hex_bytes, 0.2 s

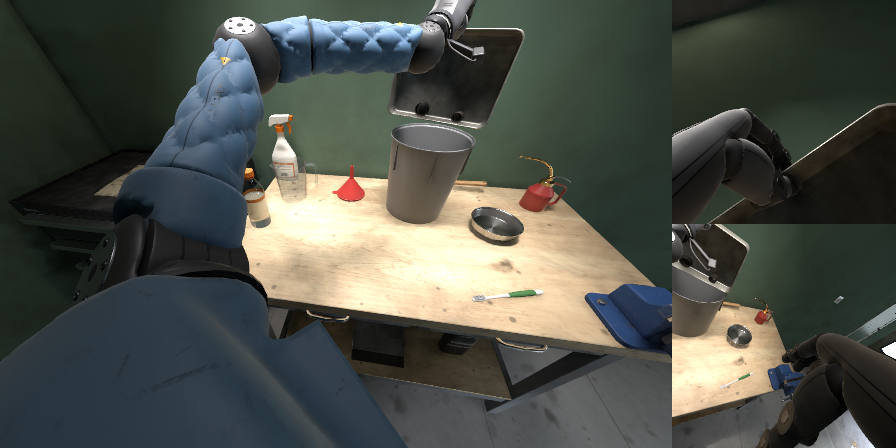R 224 -38 143, 0 100 0, 81 0 59, 96, tips 17 -13 122, 29 106 124, 6 107 125, -18 107 121. L 284 -10 678, 51 33 80, -17 94 -28, 0, tips 19 -31 124, 23 -43 113, 6 -45 115, -13 -47 115. Camera 510, 0 65 76, 100 0 0

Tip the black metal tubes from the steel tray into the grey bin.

8008008008008008000008008008008008008008008008008008008007FE8027DC9C47F3816FFF800800800800800800800800800800800800
